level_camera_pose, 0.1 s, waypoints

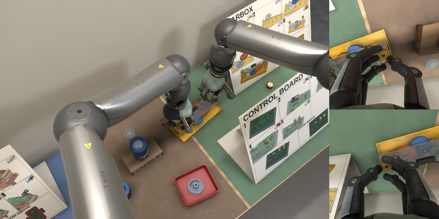R 135 893 520, -1 100 0, -86 -1 -52, 17, tips 0 -12 144, 23 4 143, 0 22 148, -23 3 143. L 2 891 408, 0 100 0, -95 0 -32, 14, tips 0 14 144, 23 -13 146, 0 -18 146, -23 0 142. Base. Camera 961, -4 89 46, 100 5 0
R534723380499600500414499448017t500500500i500500500m500500500r500500500 L500723352500600500405500468014t500500500i500500500m500500500r500500500 B500500500

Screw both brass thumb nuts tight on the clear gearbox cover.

R533723380499600500412499453015m500501500r500499500 L500723352500600500405500468011
